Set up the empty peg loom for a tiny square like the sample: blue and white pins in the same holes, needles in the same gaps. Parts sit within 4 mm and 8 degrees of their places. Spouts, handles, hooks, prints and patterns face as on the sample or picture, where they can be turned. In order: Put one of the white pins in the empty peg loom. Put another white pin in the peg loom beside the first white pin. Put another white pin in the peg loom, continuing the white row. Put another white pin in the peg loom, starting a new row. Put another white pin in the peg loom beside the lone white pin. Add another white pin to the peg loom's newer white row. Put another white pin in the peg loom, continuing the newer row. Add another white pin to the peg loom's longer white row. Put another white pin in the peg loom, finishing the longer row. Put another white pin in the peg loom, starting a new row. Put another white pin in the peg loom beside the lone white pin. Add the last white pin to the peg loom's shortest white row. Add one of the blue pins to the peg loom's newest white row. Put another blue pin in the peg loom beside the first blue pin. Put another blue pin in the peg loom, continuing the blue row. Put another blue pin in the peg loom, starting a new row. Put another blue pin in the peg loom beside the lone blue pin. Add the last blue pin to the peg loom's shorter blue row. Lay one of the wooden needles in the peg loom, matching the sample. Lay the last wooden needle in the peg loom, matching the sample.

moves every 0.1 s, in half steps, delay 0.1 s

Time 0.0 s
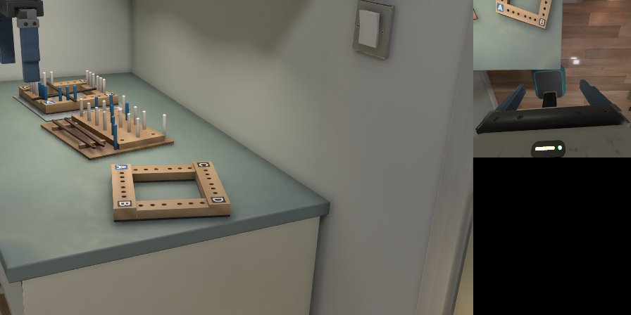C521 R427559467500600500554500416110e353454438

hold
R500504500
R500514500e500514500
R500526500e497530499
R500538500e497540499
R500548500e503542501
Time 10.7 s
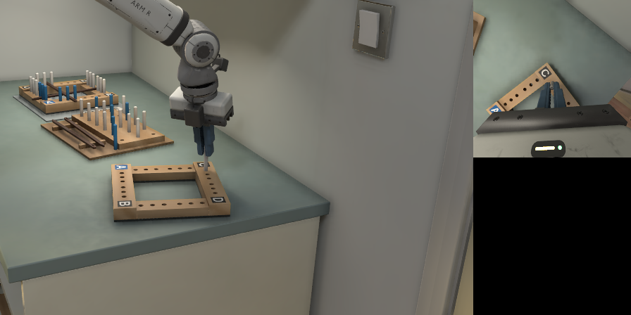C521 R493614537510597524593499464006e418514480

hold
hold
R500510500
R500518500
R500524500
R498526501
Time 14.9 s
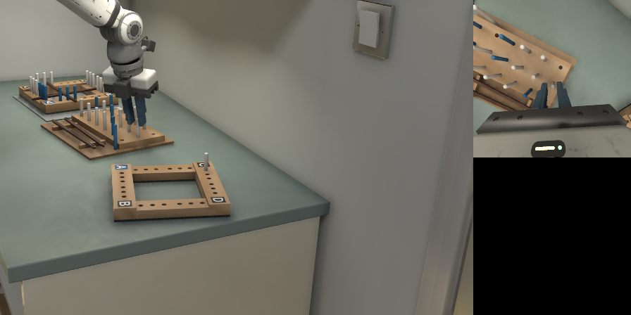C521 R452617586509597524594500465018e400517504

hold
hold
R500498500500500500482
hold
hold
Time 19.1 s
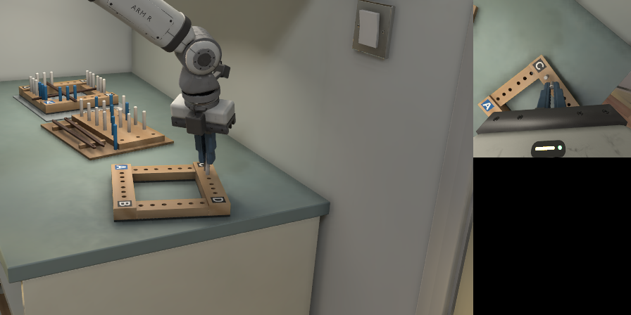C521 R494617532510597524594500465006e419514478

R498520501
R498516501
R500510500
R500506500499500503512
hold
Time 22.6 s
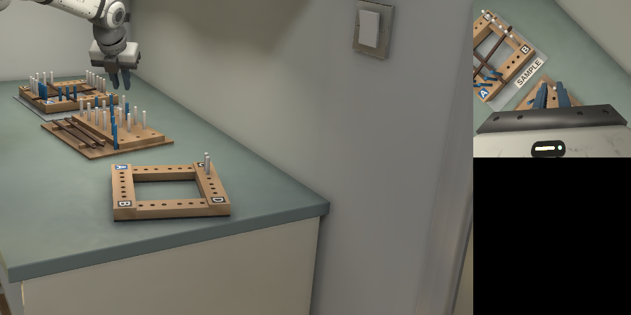C521 R436609634507587549599500487018e395535523

hold
hold
hold
hold
hold
R506500491
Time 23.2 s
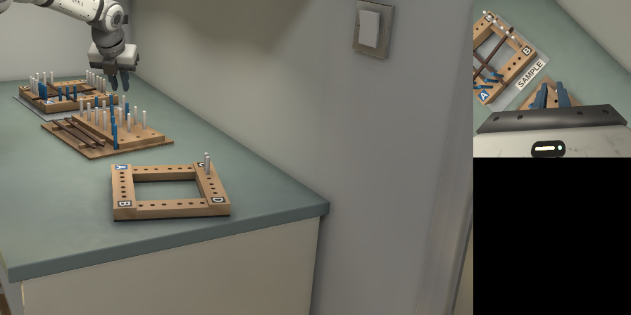C521 R435609634507587550599500487018e395535523

R512504485
R508518487
R502532496
R500532500
R500522500
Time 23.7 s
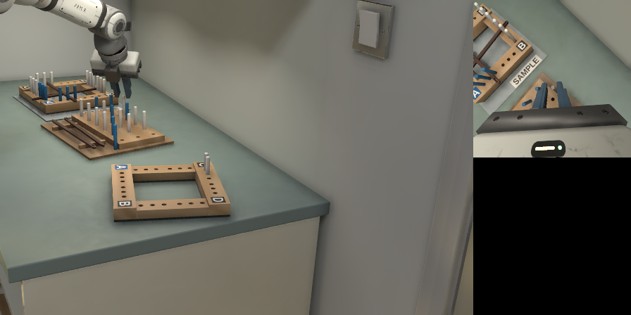C521 R437614632507587550599500487018e396535523

R500510500
hold
hold
R500498500500500500482
hold
hold
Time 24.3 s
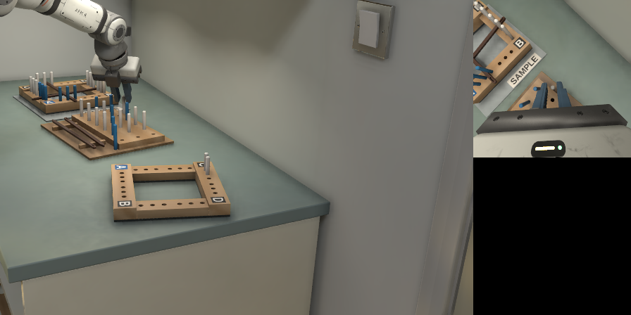C521 R437616632507587550599500487014e397536523

R499500498
hold
hold
R500488500
R499470498
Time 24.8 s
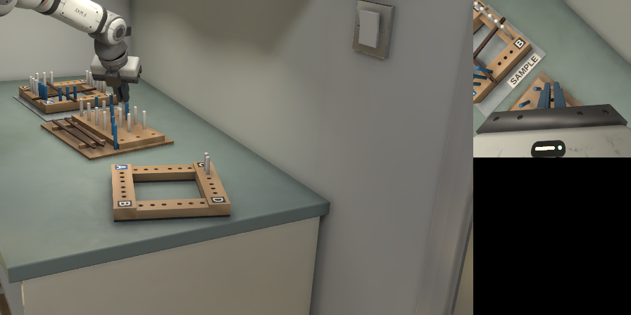C521 R437616632507586550599500487006e396536523

R501444494
R505422490500498500500
R515420471
R527440447500496500500
R540464426500494500500
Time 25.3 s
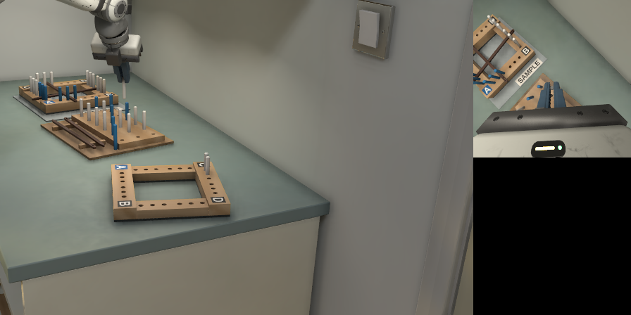C521 R439599628506586550599500488006e396527516

R547486415498494501500
R550498408498494501500
R549500406500494500500
R549498406500494500500
R549500406500494500500
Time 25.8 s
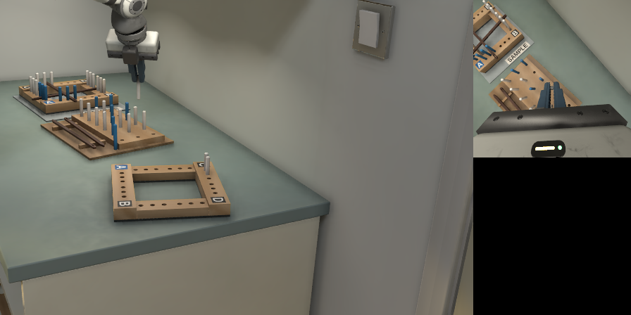C521 R451596606503586550600500493006e400517504

R549502406497494499500
R550500408497494499500
R550498408500494500500
R549500406500494500500
R549500406500494500500
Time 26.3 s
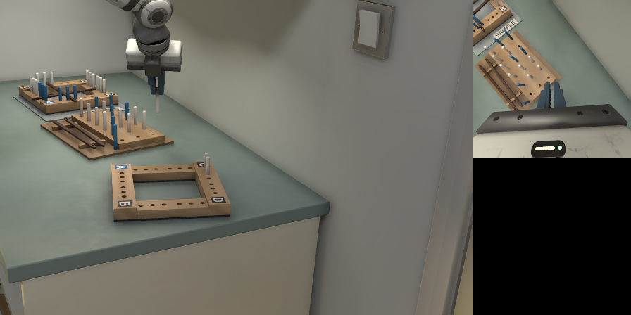C521 R467596579500586551600500500006e406510488

R547500407498492501500
R550500408498492501500
R549500406499494498500
R549500406499494498500
R549498406500494500500
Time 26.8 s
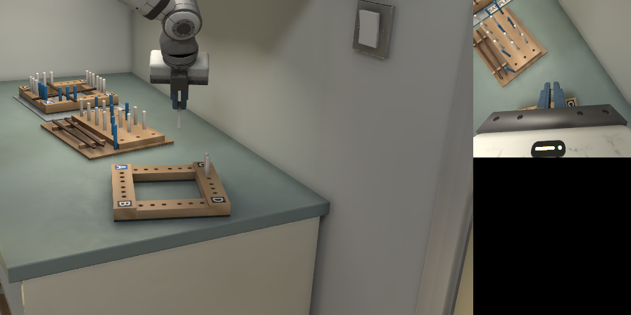C521 R480596553497586550600499506006e412508477

R550502408498494501500
R548504409498494501500
R542516421
R530538440500496500500
R518552465
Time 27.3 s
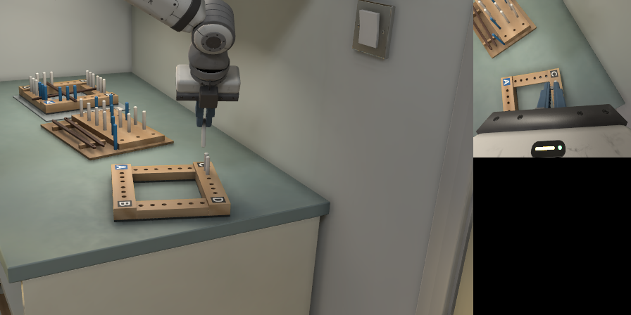C521 R492598532494586550599500511006e418510470

R508558487
R502546499
R500526500
R499508498
hold
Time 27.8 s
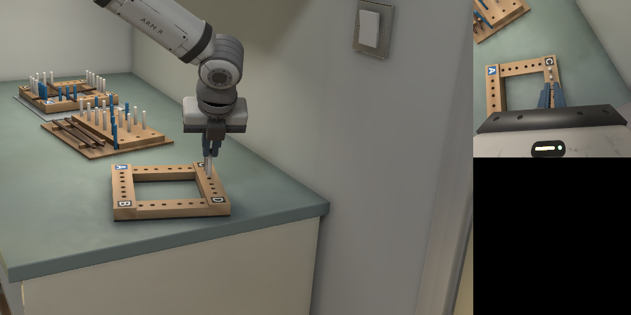C521 R495610527494586550599500512006e423514469

hold
hold
R499500506
R498500508
R497502507
R498504501
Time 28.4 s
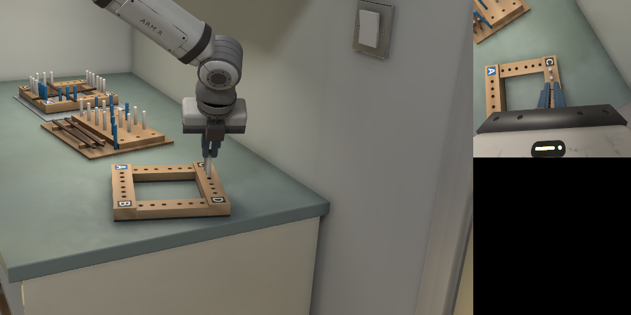C521 R495610528494587550599500512006e423514470

R500510500
R500514500
hold
R497504499
hold
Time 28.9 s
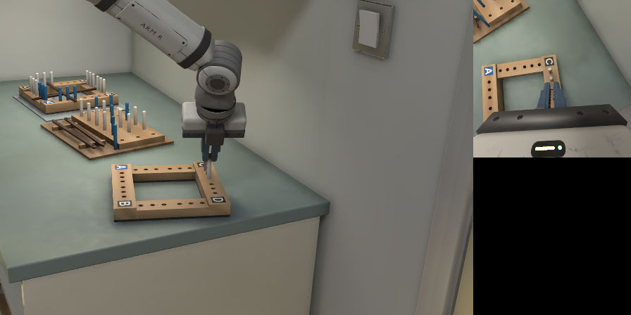C521 R495612528494586550599499512006e424515470

hold
R497510499
R497518499
R498526501
R498528501
R497522499
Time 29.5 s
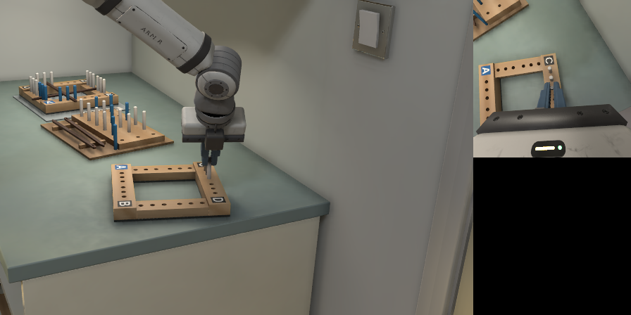C521 R495615528494586550599499512006e425516470

R497514499
hold
hold
R497508499
R497504499498500501512
R497502499
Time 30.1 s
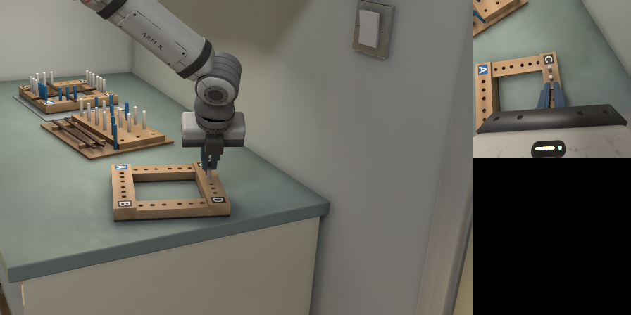C521 R495617528495586551599499512006e426516470

hold
hold
R500494500
R500472500
R499450503498500501500
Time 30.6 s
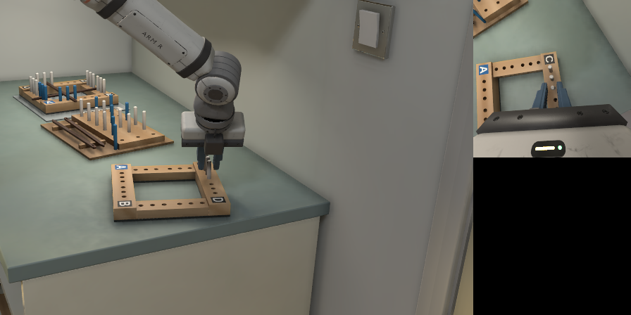C521 R494615528494586550599500512018e425515470

R489446516496506500500
R475458535494514502500
R459476558492522503500
R448492574491528504500
R443498582489532505500
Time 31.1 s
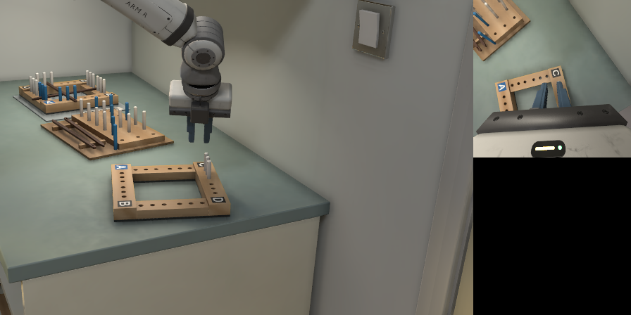C521 R488606537499589546600502499018e417510473

R441500581489534505500
R442500580489534505500
R442500580489532505500
R442502580489532505500
R442502580489534505500
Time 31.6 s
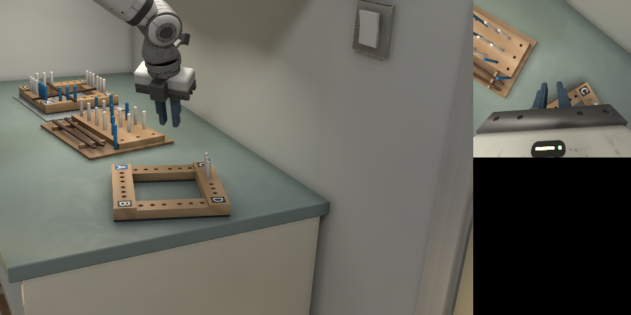C521 R470606562508594533594504466018e405508486

R442500580489534505500
R441500579489532505500
R440500580489532505500
R441502579491534504500
R444506572491532504500
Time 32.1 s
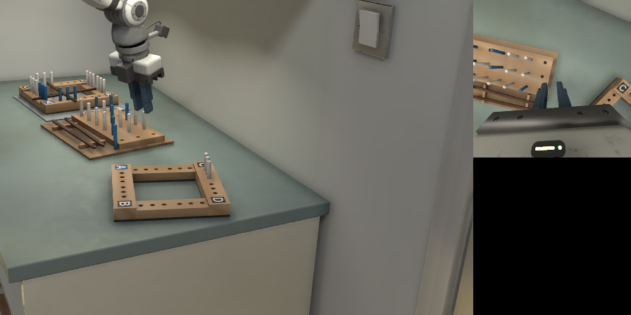C521 R454606583513597519579502438018e398514501

R452508562491526504500
R467512545495518503500
R480516525497510502500
R491512508
R498506504500502500500
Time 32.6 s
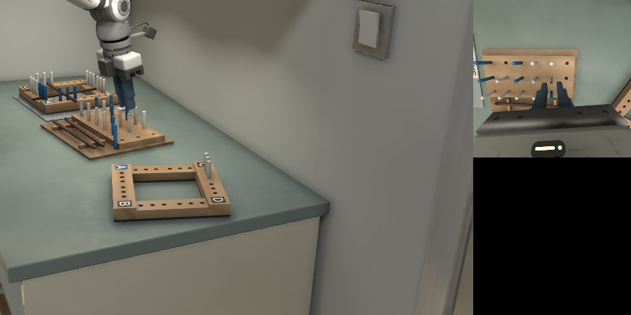C521 R446609593513599512569500427018e396520510

hold
hold
R502520499
R502540499
R503538501
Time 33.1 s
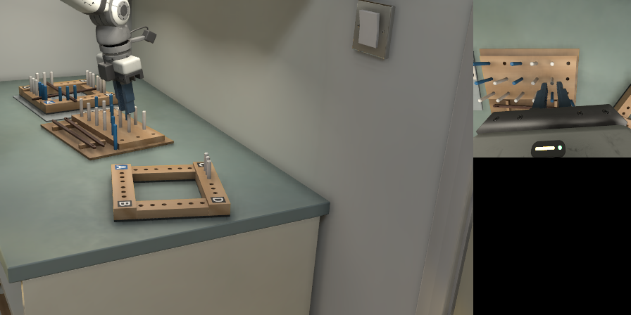C521 R446613594513598512568500427018e396521511

R500522500
hold
hold
R500500500
R500500500500500500482
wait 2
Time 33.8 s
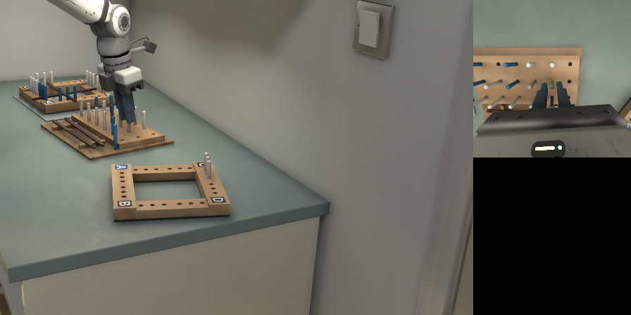C521 R446617594513598512568500427018e397523512

hold
hold
hold
R500488500
R499466498
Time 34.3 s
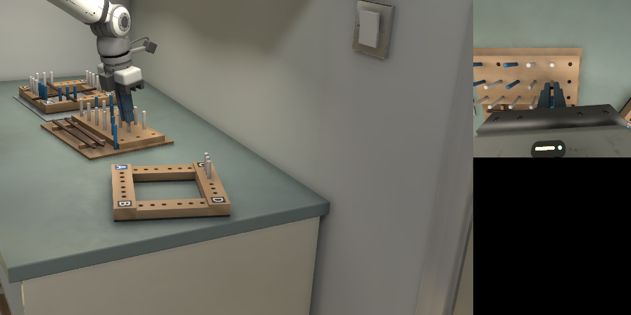C521 R446617594513598512568500427006e397523512

R501438494
R506416487
R517418468
R531442437
R543468415
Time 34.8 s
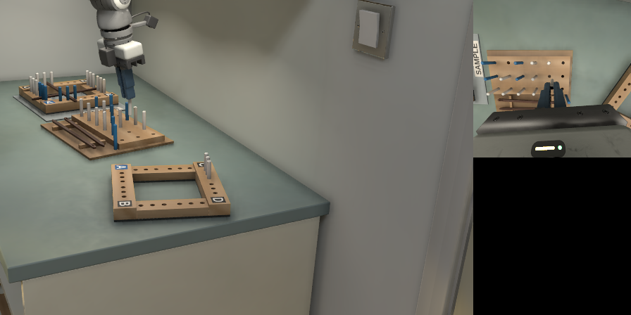C521 R447601590513598512568500427006e396517506

R546486406
R547498400
R549500399
R549498399
R549500399
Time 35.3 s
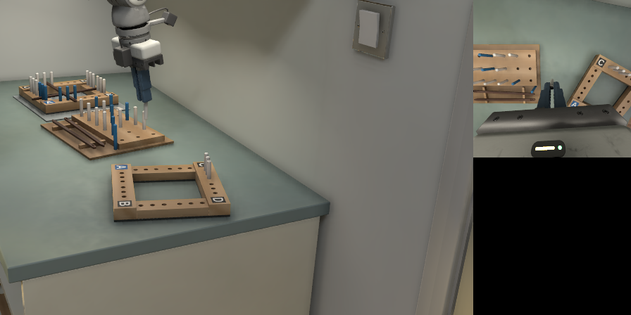C521 R460597565513598512568500427006e398507491

R549500399
R547500400
R547500400
R549500399
R549498399
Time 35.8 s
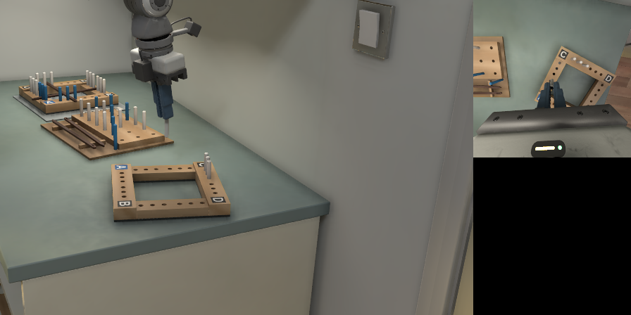C521 R474597538513598512568500427006e400502477

R547498400
R547500400
R549504402
R541518416
R529542438
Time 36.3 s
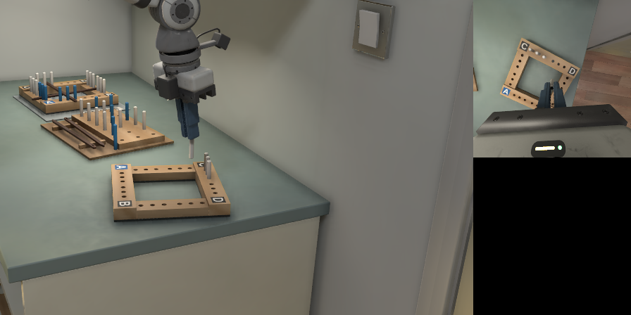C521 R489598508513598512568500427006e406501465

R518558465
R507562486
R501550497
R498526501
R498510501
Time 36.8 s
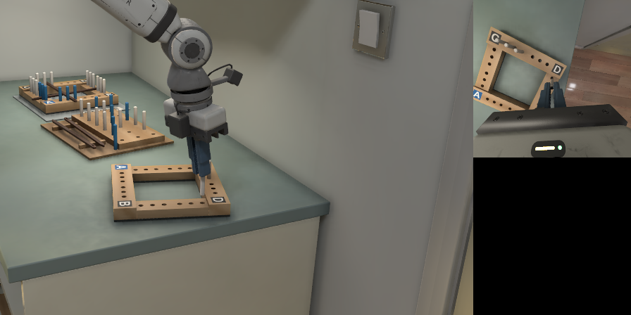C521 R492611502513598512568500427006e412504466

hold
hold
hold
R501504502
R502510503
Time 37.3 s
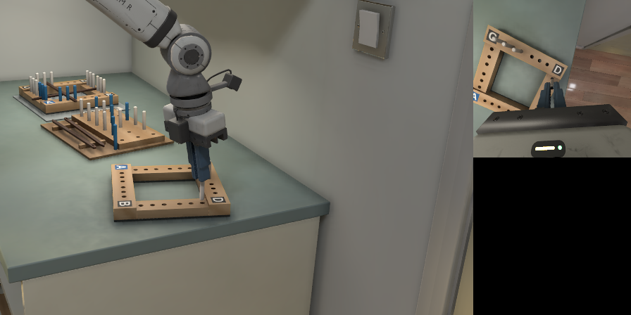C521 R492612502513598512568500427006e412505466

R502514503
R500514500
R500510500
hold
hold
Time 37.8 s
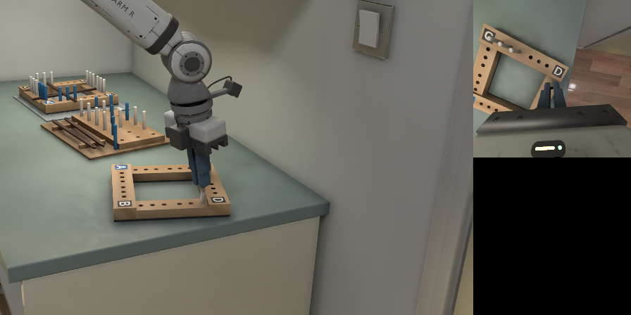C521 R492615502513598512568500427006e414506467

hold
R500506500
R500512500
R500518500
R500520500
R500518500
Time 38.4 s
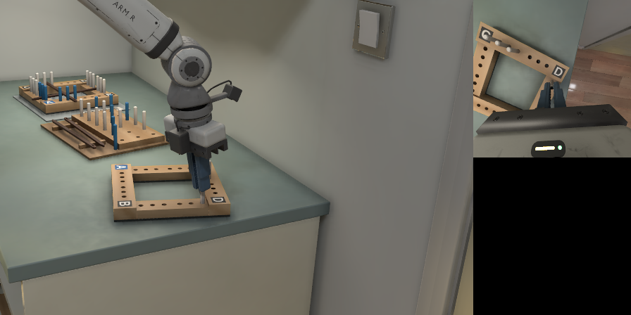C521 R492617502513598512568500427006e414506467

R500512500
R500508500
R500502500499500503512
hold
R500502500500500500500
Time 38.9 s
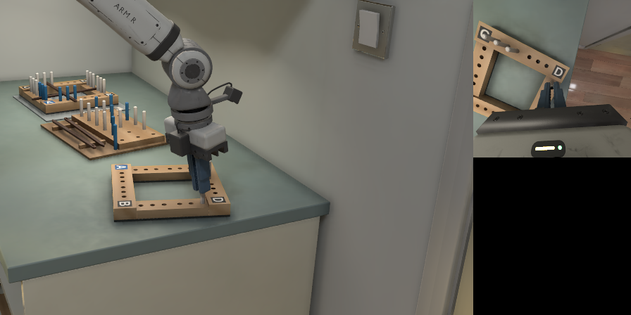C521 R492618502512599512568500427013e415507467

hold
R500492500
R500470500
R498448504
R487448520
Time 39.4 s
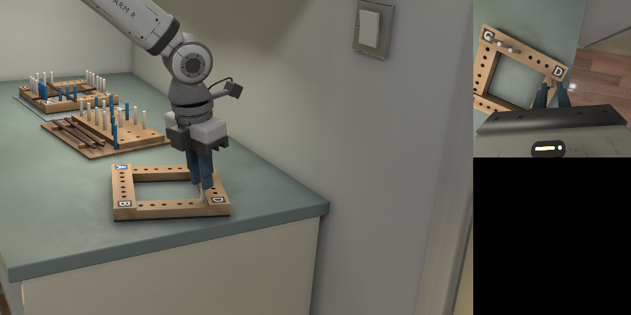C521 R492614502513598512568500427018e414506467

R472460542
R459478565
R448490581
R443498589
R443500589
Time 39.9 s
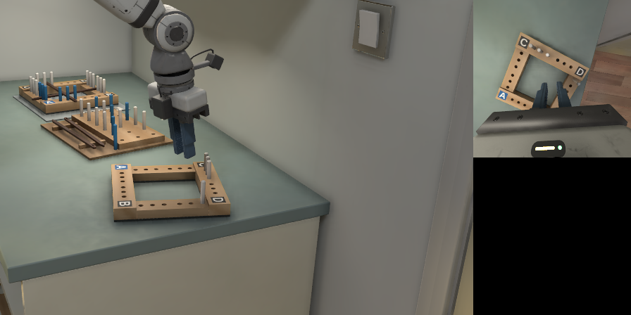C521 R482607518513598512568500427018e406502470

R443500589
R443500592
R444500591
R443500589
R443500589
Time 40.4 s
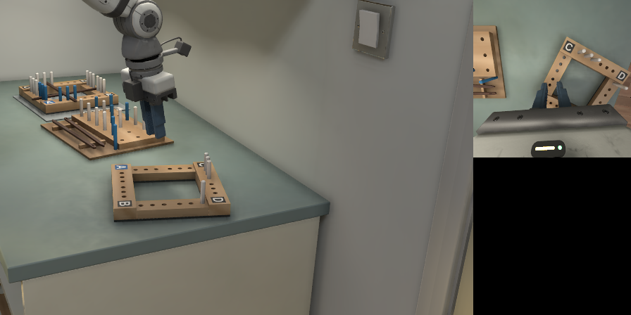C521 R466607542513599511568500427018e400503480

R443498589
R443500589
R443500589
R443500589
R443500589
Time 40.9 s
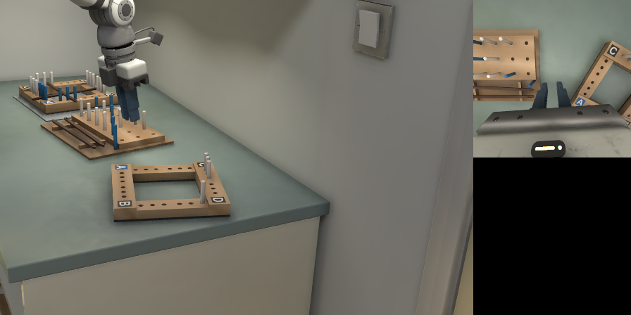C521 R450607566513599511568500427018e395506492

R443500589
R443500589
R446502582
R453506571
R468514549
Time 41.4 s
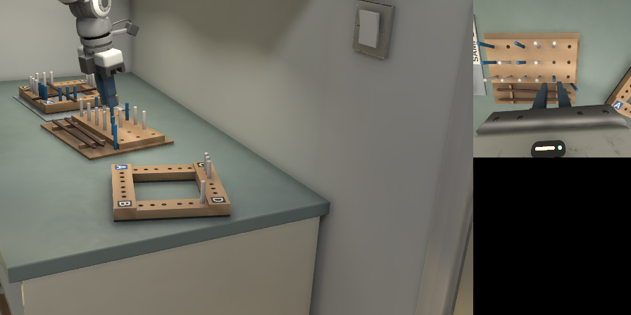C521 R435607590513599511568500427018e391513505

R482518528
R493512512
hold
hold
hold
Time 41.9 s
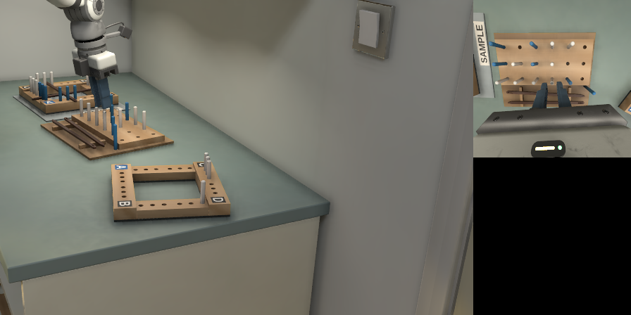C521 R432610595513599512568500427018e389517510

R500500500
R500510500
R497530499
R496540498
R497530499
R499516498
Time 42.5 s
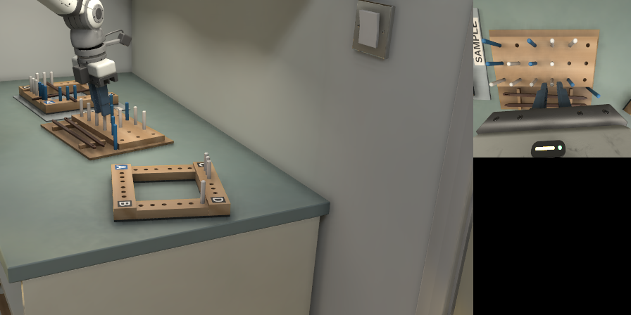C521 R431616595513599512568500427018e390519512

hold
R500500500
R501498502502500499482
R500500500
hold
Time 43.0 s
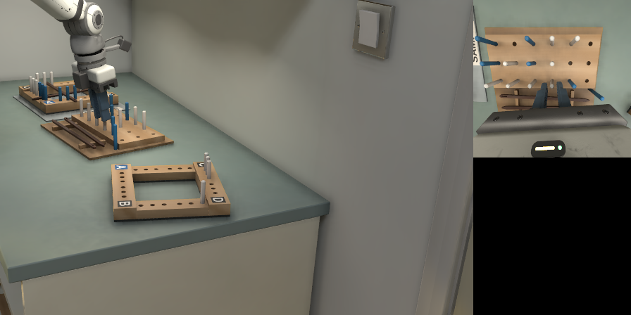C521 R431617595513598512568500427018e390519512

hold
hold
hold
R500496500
R500478500
R502456499
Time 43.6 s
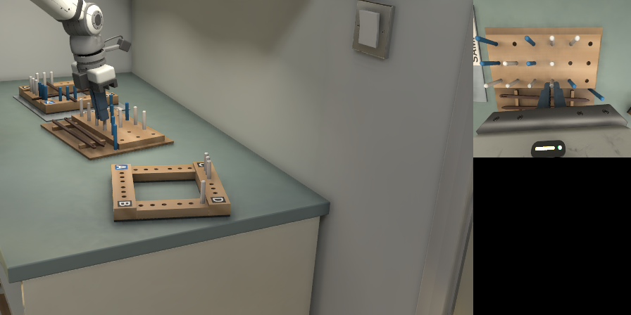C521 R431617595513598512568500427006e390518511

R505430492
R510418482
R522430457
R538452433
R548476416
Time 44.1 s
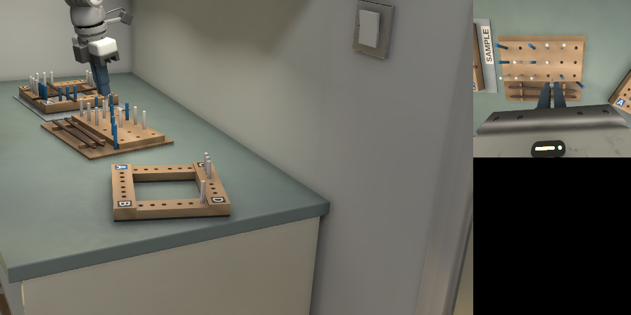C521 R434600591513598513568500427006e389512504

R554492410
R553500409
R555500408
R553498406
R553500406
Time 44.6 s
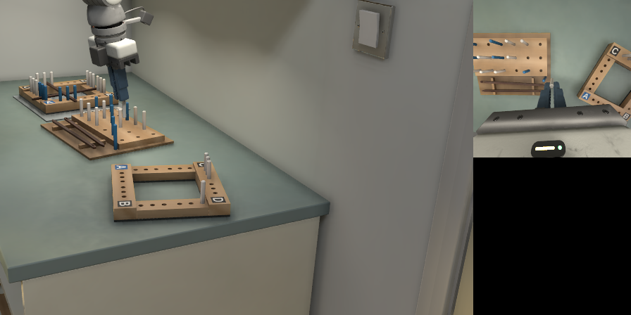C521 R450597564513598513569501427006e392502487

R555500408497500499500
R555500408
R555500408
R553498406
R552498407
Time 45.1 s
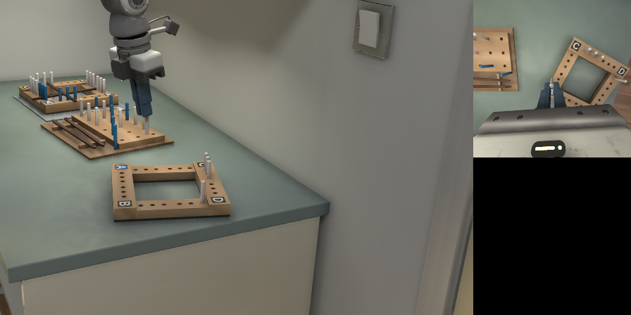C521 R465597539513598512569500427006e395499475

R553500409
R555500408
R553500406
R553502409
R548510416
